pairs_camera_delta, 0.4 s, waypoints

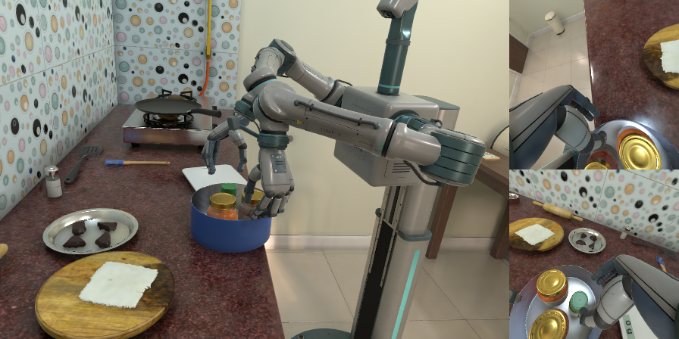R -71 -4 939, 8 100 4, -100 8 5, 55, tips 15 13 122, 21 83 123, 4 83 123, -12 83 119, -28 84 106. L -3 79 824, -40 69 60, -41 -72 56, 29, tips 15 -24 122, 21 -68 123, 4 -68 123, -13 -69 119, -28 -71 108. Camera 501, 7 -92 -37

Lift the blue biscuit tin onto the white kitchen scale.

R: position x=-18 y=-14 z=+22 rotation rx=-0.7 ry=+24.6 rz=+1.1 grip=+1 thumb thumb_x=+0 thumb_y=+0 thumb_z=+0 index index_x=+0 index_y=+0 index_z=+0 middle middle_x=+0 middle_y=+0 middle_z=+0 ring ring_x=+0 ring_y=+0 ring_z=+0 little little_x=+0 little_y=+0 little_z=+0 | L: position x=-2 y=+2 z=+4 rotation rx=+0.2 ry=-0.2 rz=+0.0 grip=-3 thumb thumb_x=+0 thumb_y=-2 thumb_z=+0 index index_x=+0 index_y=+0 index_z=+0 middle middle_x=+0 middle_y=+0 middle_z=-1 ring ring_x=+0 ring_y=+0 ring_z=+0 little little_x=+0 little_y=+1 little_z=+0
